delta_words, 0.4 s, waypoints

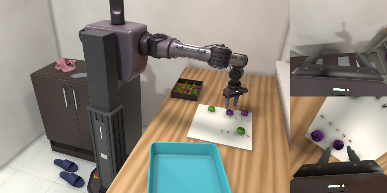R 489 743 1222, 0 100 0, -91 0 -41, 54. L -175 576 1886, 22 66 72, 88 18 -44, 110. Base. Camera 809, -1 48 88, 100 2 0

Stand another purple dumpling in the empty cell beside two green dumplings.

R left 1 down 36 away 1 tipaway 0 close 3 L right 0 B500500500
